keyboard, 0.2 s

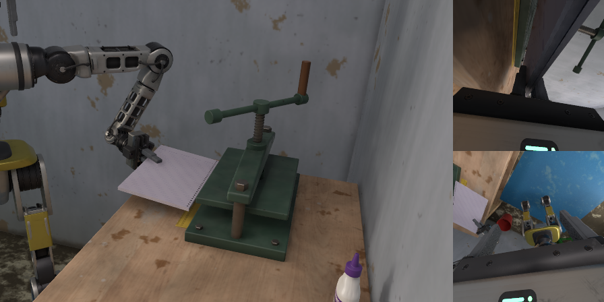R -468 143 831, 0 100 0, -85 0 -52, 110. L -170 555 1145, 74 10 -67, 11 -99 -3, 10. Camera 624, 3 40 92, 100 -8 0

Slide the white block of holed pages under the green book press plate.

L> d12 f1 s2 x10
